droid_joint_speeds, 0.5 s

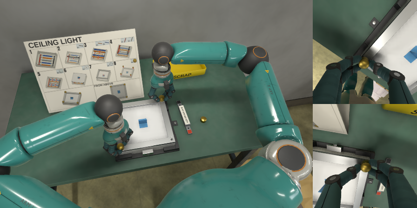R joints 127 54 -76 96 -78 94 -20, 524 -82 71, 0 -2 -100, 1 -100 2, 15, tips 0 -17 145, 12 17 147, -12 14 146. L joints 124 73 -70 131 -73 91 20, 387 141 71, 0 0 -100, 39 -92 1, 15, tips 0 16 145, 12 -16 146, -12 -16 146. Torso joints 312. Base. Camera 65 158 738, 53 -25 -81, -41 -91 1

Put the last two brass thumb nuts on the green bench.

[-0.05, 0.00, 0.10, 0.02, -0.04, 0.06, -2.07, 1.00, 0.000, 0.008, -0.004, 0.000, -0.009, -0.005, 0.000, -0.007, -0.005, 0.16, 0.04, -0.17, 0.00, 0.04, -0.09, 2.05, 1.00, 0.000, 0.000, 0.000, 0.000, 0.000, 0.000, 0.000, 0.000, 0.000, -0.004, 0.000, 0.000, 0.000]
